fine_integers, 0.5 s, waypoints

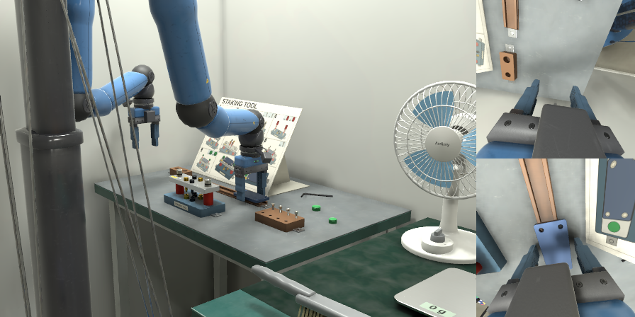R 468 -49 22, 0 0 -100, 100 0 0, 72. L 324 321 142, 0 0 -100, -100 0 0, 63. Base. Camera -602 -1268 511, 62 75 -23, 77 -64 0
46796,-4859,2227,22248,22162,13,7166,32375,32121,14161,22165,-22230,24,6288,0,0,0

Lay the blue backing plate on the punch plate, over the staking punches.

46757,-4873,2209,22231,22213,44,4368,32351,32116,14163,22302,-22156,80,6288,-28,5,0
